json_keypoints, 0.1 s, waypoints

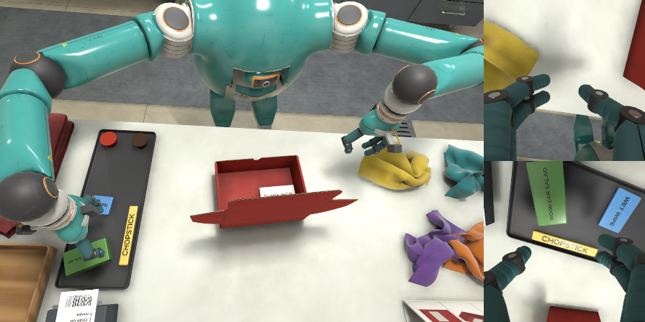R 563 -424 117, 1 1 -100, -97 -24 -1, 80, tips 0 -49 146, 12 48 147, -12 48 147. L 416 226 136, 5 0 -100, -1 -100 0, 34, tips 0 26 145, 12 -25 146, -12 -25 147. Base. Camera 714 -162 742, -42 11 -90, 11 99 7
{"right": {"points": [562.0, -425.7, 237.1, 611.8, -412.3, 117.7, 514.6, -435.9, 116.4], "thumb": [0.0, -49.4, 145.8], "index": [11.5, 47.6, 146.7], "middle": [-11.5, 47.8, 146.8]}, "left": {"points": [409.7, 226.6, 256.0, 415.6, 199.2, 136.3, 416.1, 252.9, 136.1], "thumb": [0.0, 25.9, 145.0], "index": [11.5, -24.8, 146.3], "middle": [-11.5, -25.1, 146.7]}, "base": [0.0, 0.0, 0.000]}

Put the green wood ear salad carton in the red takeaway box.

{"right": {"points": [586.0, -462.3, 233.2, 637.0, -451.5, 114.1, 539.1, -472.2, 112.4], "thumb": [0.0, -49.6, 145.8], "index": [11.5, 48.0, 146.7], "middle": [-11.5, 48.1, 146.8]}, "left": {"points": [408.2, 226.4, 255.9, 416.0, 199.6, 136.1, 416.3, 253.4, 136.2], "index": [11.5, -25.1, 146.4], "middle": [-11.5, -25.3, 146.9]}, "base": [-0.4, 0.2, 0.000]}
